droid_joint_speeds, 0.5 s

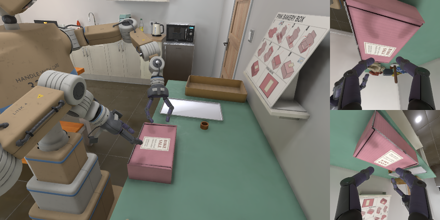R joints 72 33 -66 121 -78 -34 35, 439 -99 166, 51 41 -76, -63 78 0, 51, tips 0 -34 146, 0 33 147. L joints 102 18 -117 79 -30 20 -1, 508 39 154, 15 -59 -80, 96 27 -2, 51, tips 0 34 146, 0 -33 147. Torso joints 560. Base. Camera 595 -571 573, -9 85 -52, 99 12 2

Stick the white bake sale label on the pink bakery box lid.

[0.45, 0.32, -0.32, 0.27, 0.09, 0.28, 0.32, 0.61, 0.000, 0.003, 0.000, 0.000, -0.003, 0.000, 0.29, 0.63, -0.07, 0.67, -0.12, -0.03, 0.05, 0.61, 0.000, -0.003, 0.000, 0.000, 0.002, 0.001, -0.001, 0.000, 0.000, 0.000]
